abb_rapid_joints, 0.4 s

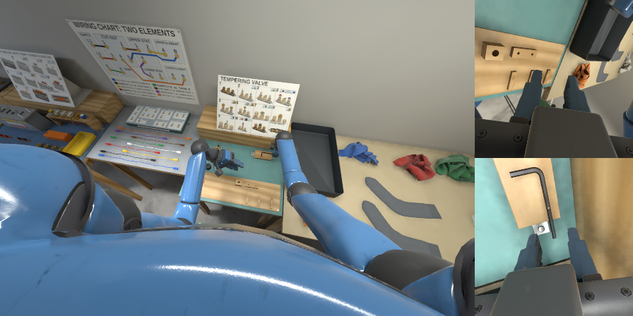R joints -10 30 52 -3 -69 -79, 650 -122 46, 24 0 -97, 97 1 24, 36. L joints 3 -2 110 46 -97 20, 446 73 178, 12 -71 -70, 16 -68 72, 30. Torso joints 758. Base. Head 11 60. Camera 97 13 882, 49 9 -87, 19 -98 0
T_ROB_R: MoveAbsJ [-10.3,30.3,52.0,-2.7,-68.6,-79.4], vmax, fine, tool0;
T_ROB_R: g_MoveTo 35.6;
T_ROB_L: MoveAbsJ [2.6,-2.0,109.6,45.7,-97.0,20.0], vmax, fine, tool0;
T_ROB_L: g_MoveTo 30.5;
Set_torso [758.2];
Set_base [0.0,0.0,0.0];
Set_head [10.8,60.2];

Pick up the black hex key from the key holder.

T_ROB_R: MoveAbsJ [-10.2,32.2,46.0,-2.8,-64.5,-78.9], vmax, fine, tool0;
T_ROB_R: g_MoveTo 13.6;
T_ROB_L: MoveAbsJ [2.6,-1.9,109.5,45.7,-97.0,19.9], vmax, fine, tool0;
Set_base [-0.1,-0.1,0.0];
Set_head [10.7,60.2];
